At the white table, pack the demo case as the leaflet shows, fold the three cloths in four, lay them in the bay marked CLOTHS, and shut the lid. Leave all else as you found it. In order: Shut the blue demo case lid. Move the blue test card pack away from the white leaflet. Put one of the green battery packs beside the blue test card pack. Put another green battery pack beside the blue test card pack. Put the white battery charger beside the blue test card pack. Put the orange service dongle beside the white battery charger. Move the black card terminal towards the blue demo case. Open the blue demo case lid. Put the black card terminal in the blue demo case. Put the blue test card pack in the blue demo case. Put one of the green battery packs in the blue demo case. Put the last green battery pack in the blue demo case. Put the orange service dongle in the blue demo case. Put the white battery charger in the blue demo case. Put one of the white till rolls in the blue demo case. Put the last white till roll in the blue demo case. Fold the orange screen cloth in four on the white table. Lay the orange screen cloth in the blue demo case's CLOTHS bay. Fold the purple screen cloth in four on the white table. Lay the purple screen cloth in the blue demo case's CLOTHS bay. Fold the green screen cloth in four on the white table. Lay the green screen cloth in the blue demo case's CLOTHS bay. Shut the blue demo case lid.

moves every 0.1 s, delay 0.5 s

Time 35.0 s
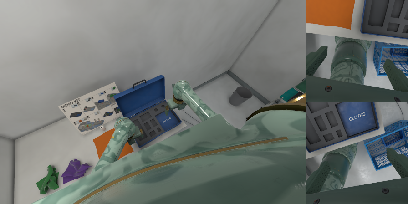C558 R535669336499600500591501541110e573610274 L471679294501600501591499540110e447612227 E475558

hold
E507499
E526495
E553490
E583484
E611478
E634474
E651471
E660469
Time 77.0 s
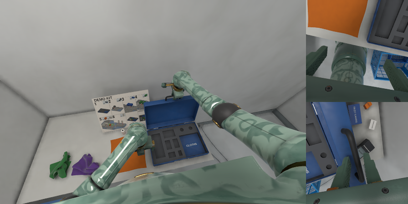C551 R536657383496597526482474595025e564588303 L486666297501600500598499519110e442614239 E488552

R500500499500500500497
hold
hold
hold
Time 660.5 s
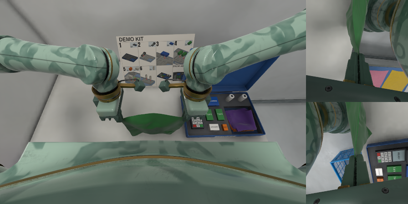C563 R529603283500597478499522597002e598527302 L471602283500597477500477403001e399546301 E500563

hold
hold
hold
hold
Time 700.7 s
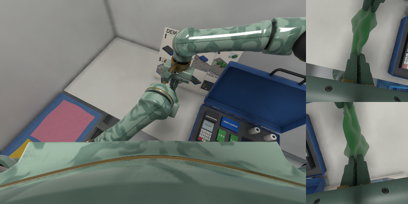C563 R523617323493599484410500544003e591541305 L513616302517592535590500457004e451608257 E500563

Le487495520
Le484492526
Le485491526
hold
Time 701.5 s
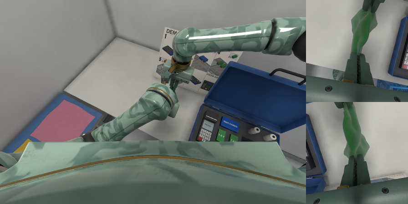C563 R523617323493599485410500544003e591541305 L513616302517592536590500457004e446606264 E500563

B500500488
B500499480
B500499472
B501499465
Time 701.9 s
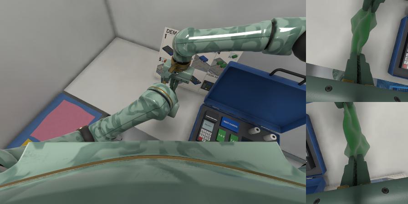C563 R523617323493599485410500544003e591541305 L513616302517592535590500456004e445605268 E500563

B501499458
B501498451
B500498444
B500498439
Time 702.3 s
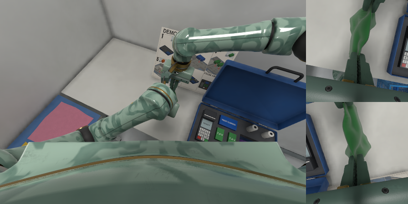C563 R523617323493599484410500544003e591541305 L513616302517592535590500456004e445605267 E500563

B501498435
B501497431
B501497427
B501498423
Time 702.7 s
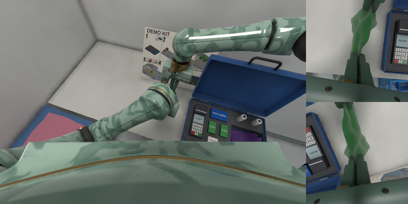C563 R523617323493599484410500544003e591541305 L513616302517592535590500457004e445605267 E500563

B500498422
B500497421
B501497420
B501497419
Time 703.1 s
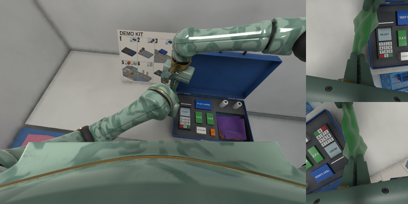C563 R523617323493599485410500544003e593541303 L513616302517592535590500457004e446605269 E500563

B501497419
B501497422
B501498425
B501498428
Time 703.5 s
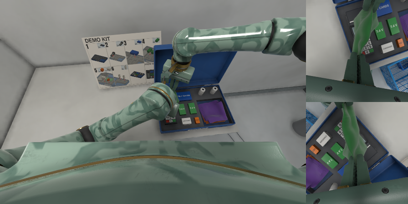C563 R523617323493599485410500544003e591541305 L513616302517592535590500457004e445605267 E500563

B501497431
B500497437
B500498441
L500499499 B501499448
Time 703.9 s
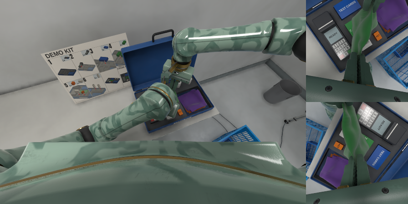C563 R523617323493599484410500544003e591541305 L513616302517592535590500457004e445605267 E500563

R498499500500500500500 B501499453
B500499460
B500499468
B500499475
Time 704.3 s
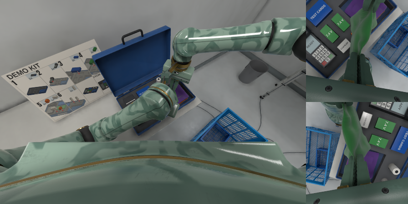C563 R523617323493599484410500544003e593541303 L513616302517592535590500457004e446605269 E500563

R500500499 B500499483
B500499491
hold
hold
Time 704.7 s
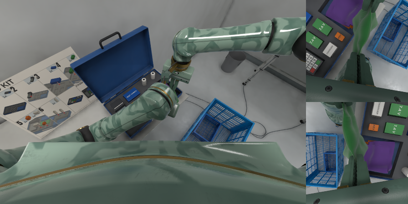C563 R523617323493598484410500544003e591541305 L513616302517592535590500457004e445605267 E500563

hold
hold
hold
hold
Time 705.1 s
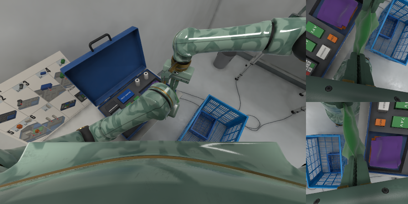C563 R523617323493599484410500544003e591541305 L513616302517592535590500457004e445605267 E500563

hold
hold
hold
hold
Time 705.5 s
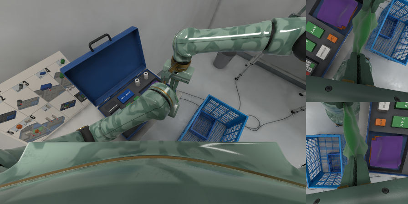C563 R523617323493599484410500544003e591541305 L513616302517592535590500457004e445605267 E500563

hold
hold
hold
hold
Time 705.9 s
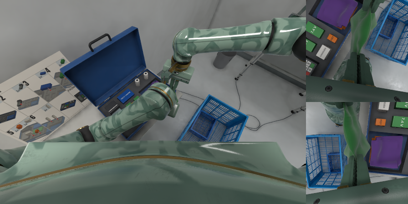C563 R523617323493599484410500544003e591541305 L513616302517592535590500457004e445605267 E500563

R498500503500501501500 L498500504500501501500
R496500509501502502500 L495500509501502502500
R493500516502503503500 L490500517502503502500
R490500522502505503500 L486499524502505503500
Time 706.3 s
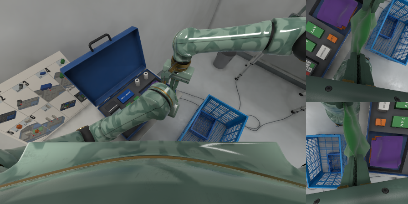C563 R523617323493599484410500544003e591541305 L513616302517592535590500457004e445605267 E500563

R488500525503506504500 L484499528502506504500
R488500527503506505500 L484500529503506505500
R489500527503506505500 L484500530503506505500
R489501528504506506500 L483501530503506506500
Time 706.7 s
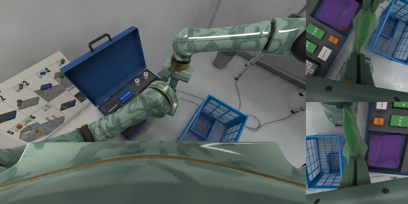C563 R522617325491598485411499545003e590541305 L512616304516592535589502455004e444604269 E500563

R488502528505506506500 L484502530504506506500
R489503528506507507500 L485503531506507507500
R490504528506507508500 L485504531506507507500
R490505528506507508500 L485504531506507507500
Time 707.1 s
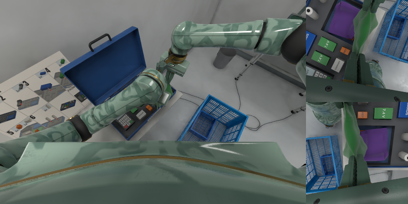C563 R518617335485598489414493551003e587544306 L506616314514592537586507449004e437600277 E500563

R491505528507507507500 L485505530506507508500
R490505526507506507500e493508500 L486505528507506508500
R489506522507505508500e493508500 L487506524507504507500
R490508519506503507500 L487507519506503506500
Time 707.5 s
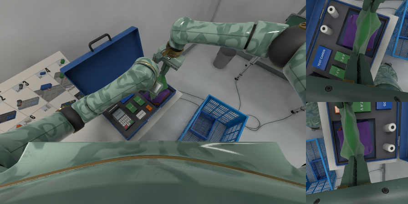C563 R513618349475597498421481559003e583548307 L499617330509590542578520441004e431595283 E500563

R489508515506502506500 L487508515505502506500
R488510512506501506500 L488509512505501506500
R488509511506500506500 L489509510505500505500
R490508510505500505500 L490509509505500505500
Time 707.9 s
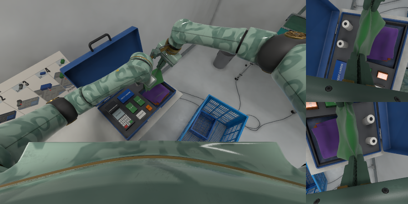C563 R508621361464593510431467564003e579552307 L493620343503586550569534436004e426590288 E500563

R492506507504500504500 L492506507504500504500
R495504504503500502500 L495503504
R498501502 L498501501501500501500
hold
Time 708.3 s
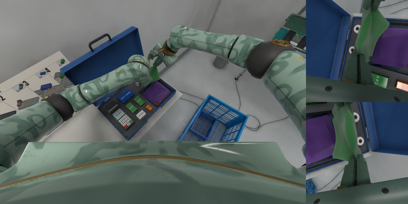C563 R503625369456588519437455563003e575558307 L487624351497582557563546438004e424588289 E500563

R500499500 L500500499
hold
hold
hold
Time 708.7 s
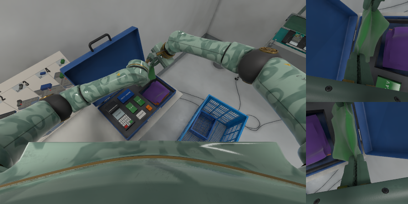C563 R500628372451584524439448559003e572561306 L484627355493579562561552440004e422588289 E500563

hold
R501499499
hold
hold
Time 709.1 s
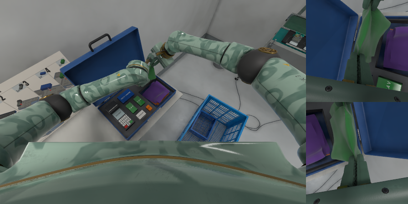C563 R500628373451584524439447559003e571561306 L484627355492578562561553441004e422588289 E500563

hold
hold
hold
hold
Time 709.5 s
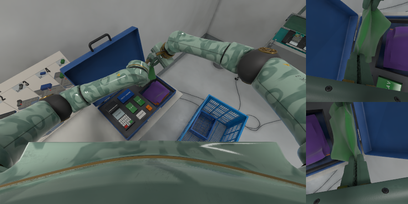C563 R500628373451584524439447559003e572561306 L484627355492578562561553441004e422588289 E500563

hold
hold
hold
R500501500 L500501500
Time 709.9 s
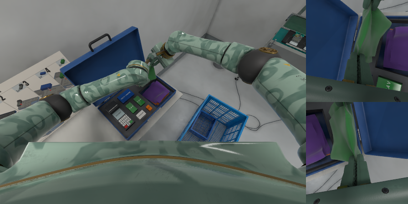C563 R500628372451584524439447559003e572561306 L484627355493578562561553441004e422588289 E500563

R500504499501500501500 L500503500
R500507499 L500506499501500501500
R501509499 L501509498
R502509498 L502510497
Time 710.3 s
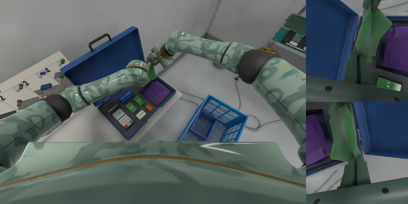C563 R500628372451584524439447559003e572561306 L484627355492578562561553441004e422588289 E500563

R503509496501500501500 L503510496501500501500
R505509495 L505509495
R507508494 L506508494
R508507493 L507507493
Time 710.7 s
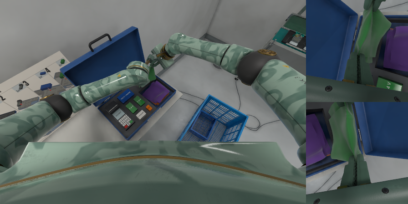C563 R500630372450583524440446559003e572563305 L484629355492578562560554441004e423588289 E500563

R507506492 L508506492e504502500
R508505492 L508504492e504501500
R508504492 L508504492
R509504491 L508504492
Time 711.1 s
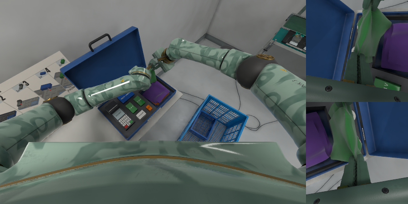C563 R501633371450583525440446559003e573565304 L485633353491577563560555441004e424590288 E500563

R509504491 L508504491500500500500
R509504492 L509504491
R508504492 L509504492
R508504492 L508504492
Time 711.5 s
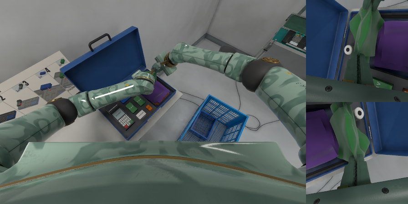C563 R504637368449582525440445559003e578567302 L488636350491577563560555441004e426591287 E500563

R507503493 L507503492
R505502495 L505502495
R503501496 L503502497
L501501498
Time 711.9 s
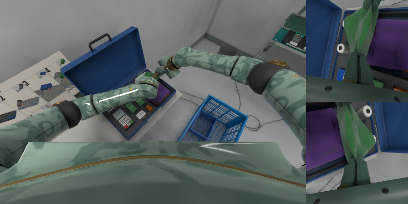C563 R508639364449583525440445559003e583568301 L492638346491577563560554441004e429593285 E500563

hold
hold
hold
hold
